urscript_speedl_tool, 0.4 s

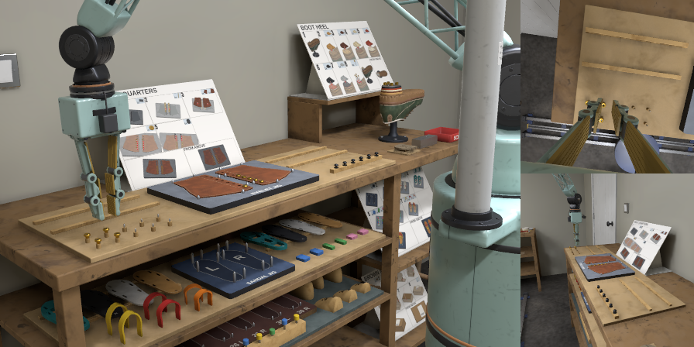R -344 399 1249, 2 100 1, 72 -2 70, 25. Camera 477, -1 26 97, 100 2 0

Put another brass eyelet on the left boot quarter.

speedl(in_tool([0.001, -0.014, 0.060, 0.00, 0.00, 0.00]), a=5)
rq_move(219)
